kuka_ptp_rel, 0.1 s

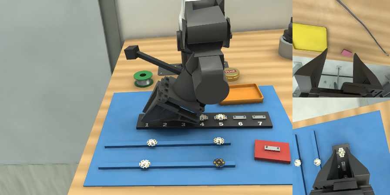R joints 4 11 127 49 121 -84, 319 -409 848, -7 -52 -85, -100 2 7, 29. L joints 1 23 75 80 89 -4, 398 297 948, 3 -1 -100, 8 100 -1, 75. Camera 885 -318 1240, -84 -13 -52, -9 99 -11

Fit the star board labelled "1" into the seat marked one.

R: PTP_REL {A1 1.76, A2 -0.70, A3 -0.96, A4 2.14, A5 -0.52, A6 2.05}
